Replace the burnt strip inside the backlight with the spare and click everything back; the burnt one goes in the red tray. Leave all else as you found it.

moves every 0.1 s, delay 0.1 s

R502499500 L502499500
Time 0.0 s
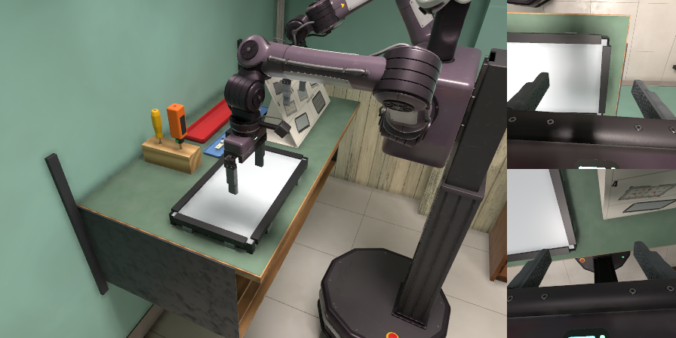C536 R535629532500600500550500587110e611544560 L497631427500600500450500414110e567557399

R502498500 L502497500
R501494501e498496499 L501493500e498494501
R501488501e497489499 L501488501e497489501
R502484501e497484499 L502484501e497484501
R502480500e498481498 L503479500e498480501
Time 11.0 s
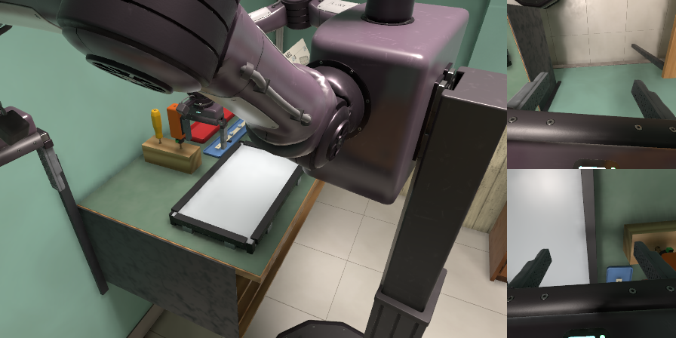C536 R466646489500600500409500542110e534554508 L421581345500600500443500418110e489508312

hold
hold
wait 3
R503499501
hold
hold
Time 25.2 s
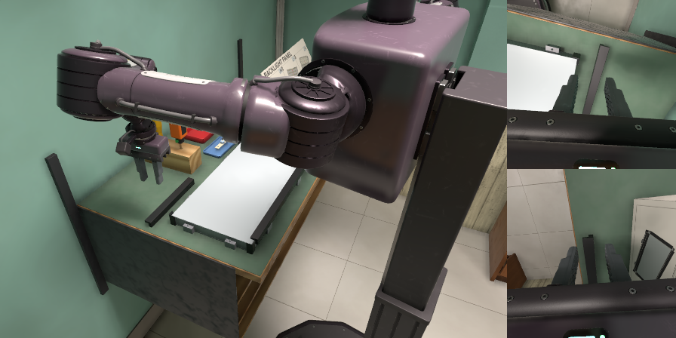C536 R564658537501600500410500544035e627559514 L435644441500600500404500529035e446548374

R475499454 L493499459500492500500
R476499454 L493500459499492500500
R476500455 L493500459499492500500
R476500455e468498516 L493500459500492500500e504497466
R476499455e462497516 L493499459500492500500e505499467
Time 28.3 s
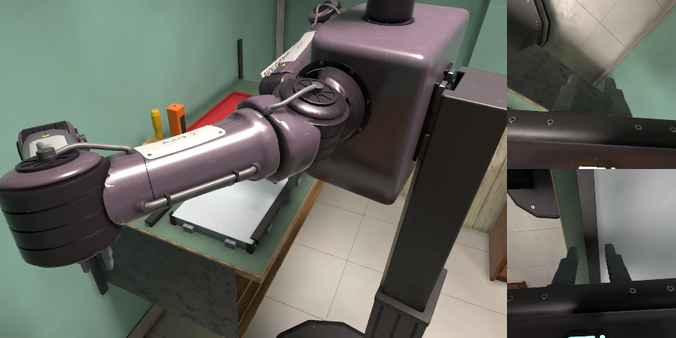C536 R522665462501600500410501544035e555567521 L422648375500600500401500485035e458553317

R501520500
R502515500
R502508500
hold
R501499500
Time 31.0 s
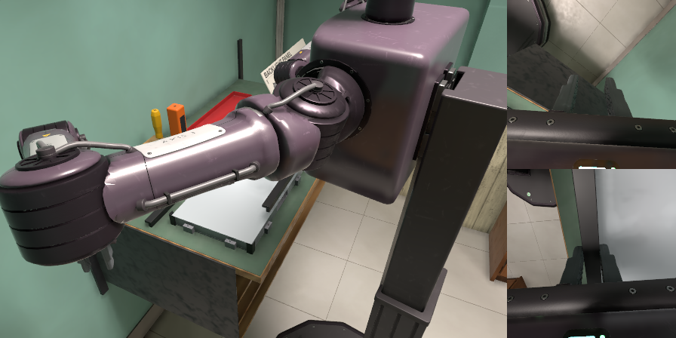C536 R532663482500600500410500544021e581562527 L422648375500600500401500485035e458553317

R521500547
R522500547
R522499547
R521499547
R521500547
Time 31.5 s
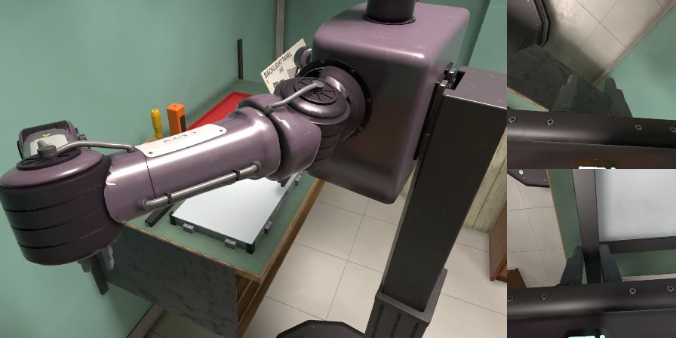C536 R543662508500600500410500544021e607559524 L422648375500600500401500485035e458553317

R521500546
R521499546
R521499546
R521499546
R521499547
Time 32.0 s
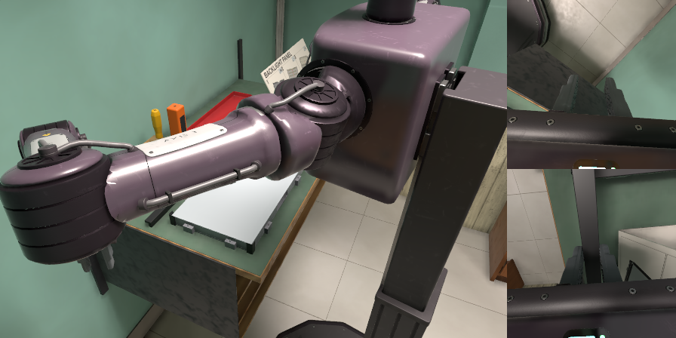C536 R554663535500600500410500544021e618559519 L422648375500600500401500485035e458553317

R521499546
R521499546
R521500546
R521501545
R519504543e478497510 Le499500502
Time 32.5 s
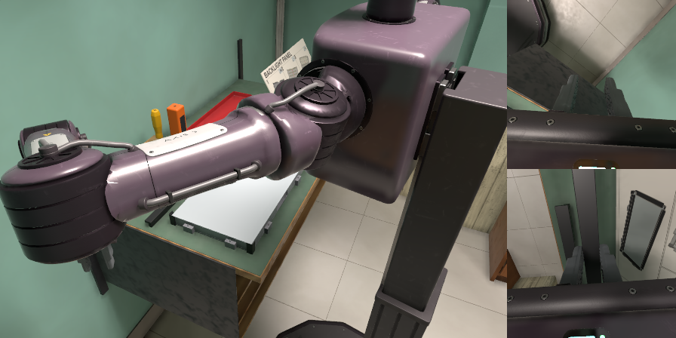C536 R566663561500600499410500544021e617559520 L422648376500600500401500485035e458553317

R517507539
R513511531
R511518519
R505523510
R502526503
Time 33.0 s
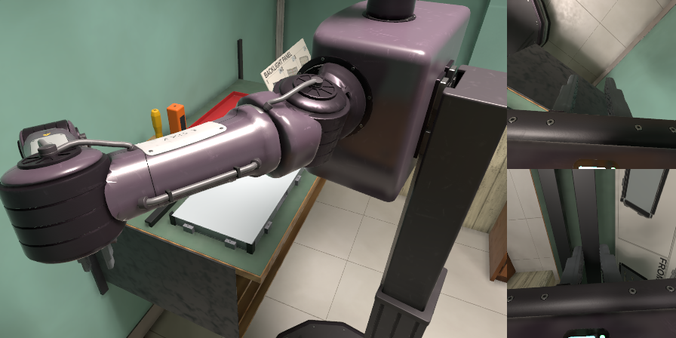C536 R574669581500600499410500544021e605560524 L422648376500600500401500485035e458553317

R501523499
R501516498
R501507498
R500501498
hold
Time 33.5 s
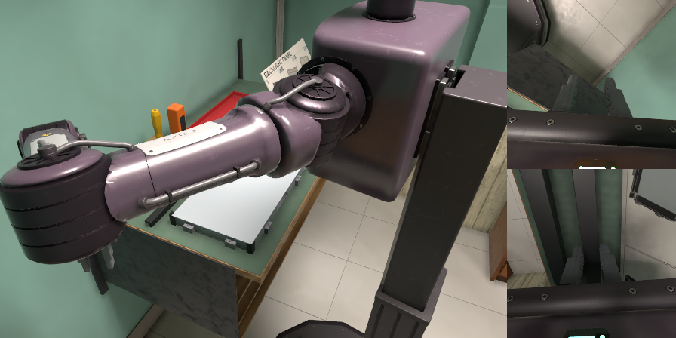C536 R575680582500600500410500544021e599565525 L422648376500600500401500485035e458553317

hold
R501501499500500500514
hold
hold
hold
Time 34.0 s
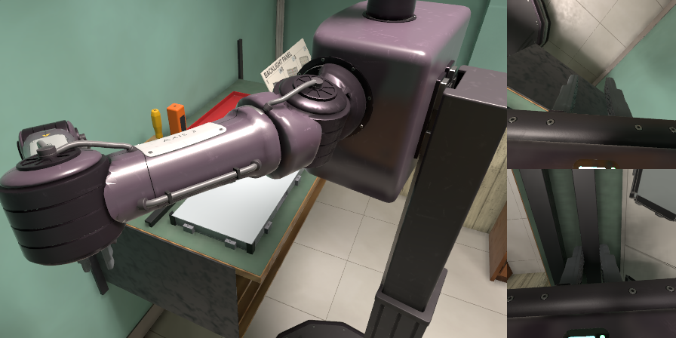C536 R575680582500600500410500544021e599566525 L422648375500600500401500485035e458553317

hold
hold
R500498498
hold
hold
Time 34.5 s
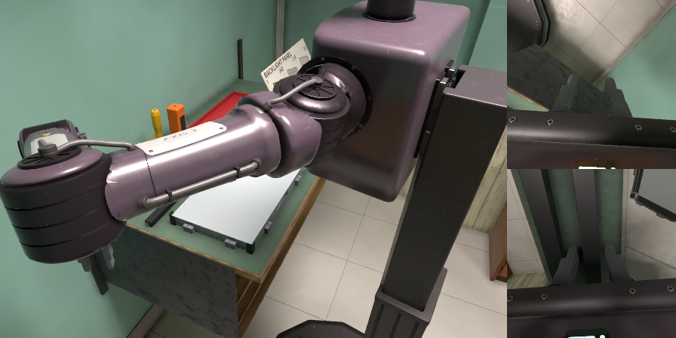C536 R574680582500600500410500544035e599566525 L422648376500600500401500485035e458553317

R501499499
hold
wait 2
R500498498
R499498498
hold
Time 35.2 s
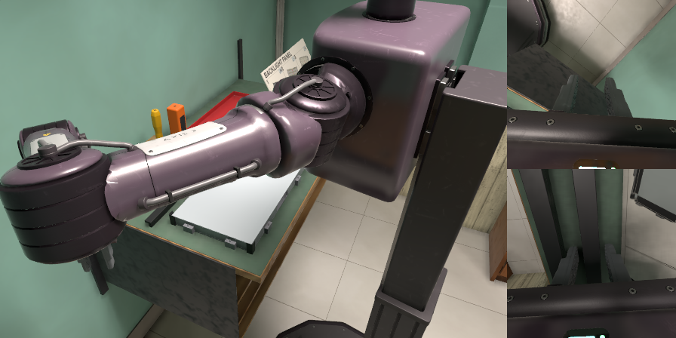C536 R574680582500600500410500544035e599566525 L422648376500600500401500485035e458553317

hold
hold
R501488498 L500496499
R501476498 L500493499500499500500
R500468497 L501492498
R498466494500499500500 L502493497
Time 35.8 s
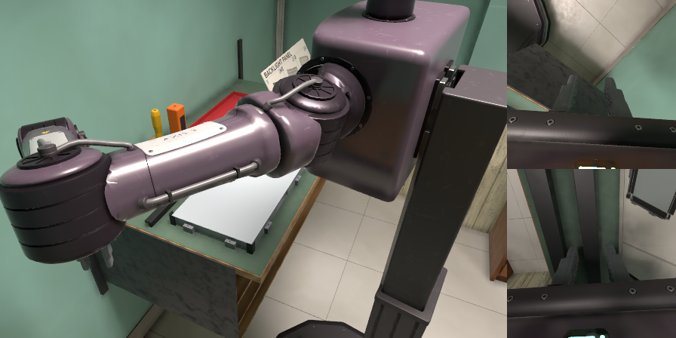C536 R574676581500600500410500544035e602563525 L422647376500600500401500485035e458552316

R495469488500497500500 L502499497
R491476481500495500500 L501506497
R486482472500493500500 L501508498
R483487465499492499500 L500506498
R480492459499491500500 L500503498
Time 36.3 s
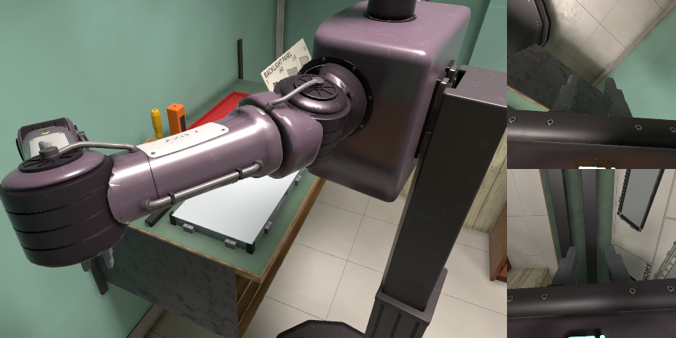C536 R570660573500600500407500537035e613558522 L423647375500600500401500484035e459553316

R478497454500489500500 L501501499
R478499452500488500500 L501500499
R477499452500489500500
R476499452500489500500
R476499452499488500500
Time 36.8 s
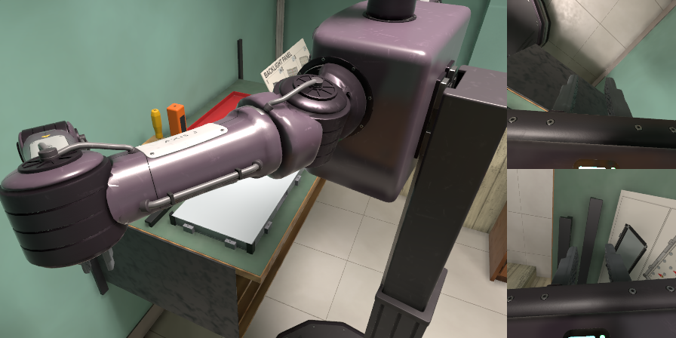C536 R558658549500600501402500517035e618558519 L422648375500600500401500484035e459553316

R477500452499488500500
R477500453500489500500
R477500453500489501500
R477500453499488501500
R478501454499489500500
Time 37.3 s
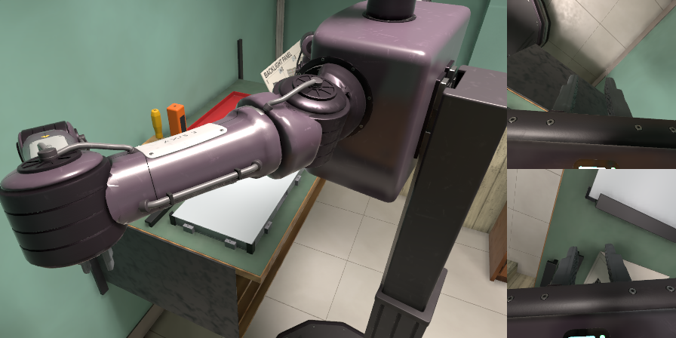C536 R544658522500600501400500495035e612559522 L422648375500600500401500484035e459553316

R480504458500490500500e460492512
R486507470500492500500e465489509
R492507483500496500500
R498506490
hold
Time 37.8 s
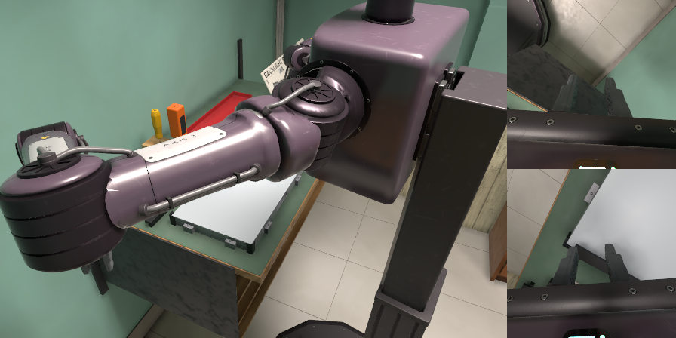C536 R535661503501600500402501479035e596557527 L422648374500600500401500484035e459554316

hold
hold
hold
hold
R501500501
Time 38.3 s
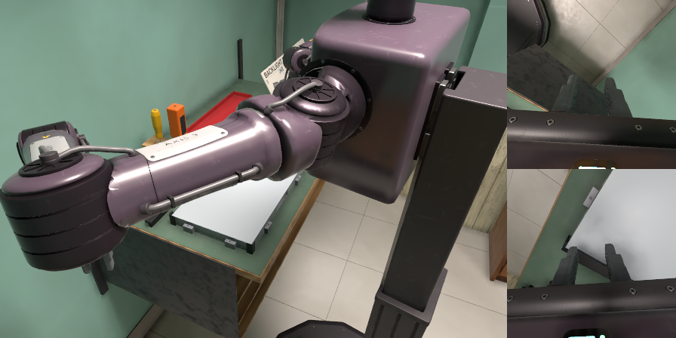C536 R535662503500600500402500479035e595557527 L422648375500600500401500484035e459554316

R501500501
hold
R501500500500499500500
hold
hold
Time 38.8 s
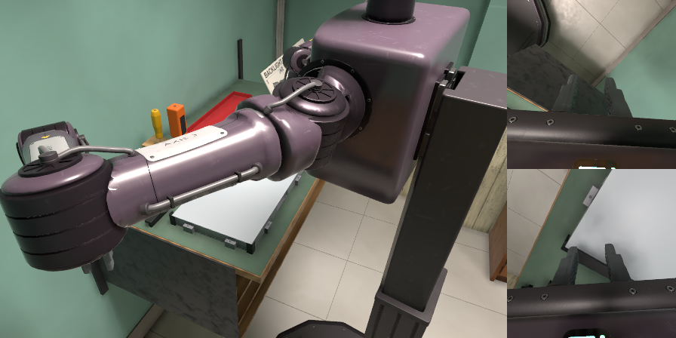C536 R534662503500600500402500478035e595557527 L422648375500600500401500484035e459554316

B499498502
B497493509
B494485520
B491477530
L504497502500500501500 B488470539
